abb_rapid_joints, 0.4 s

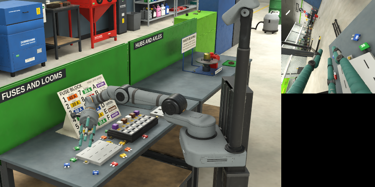R joints 39 -8 81 40 13 125 31, 634 -87 942, 6 93 -37, 90 -21 -38, 41. Torso joints 752. Base. Camera 426 1731 1875, -4 -94 -35, -100 4 0
MoveAbsJ [39.2,-8.0,80.9,39.8,13.1,125.0,31.1], vmax, fine, tool0;
g_MoveTo 40.7;
Set_torso [751.6];
Set_base [0.0,0.0,0.0];

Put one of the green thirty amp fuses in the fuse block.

MoveAbsJ [43.0,-13.4,68.3,45.8,10.6,108.1,14.1], vmax, fine, tool0;
g_MoveTo 44.6;
Set_base [-0.1,-0.1,0.0];
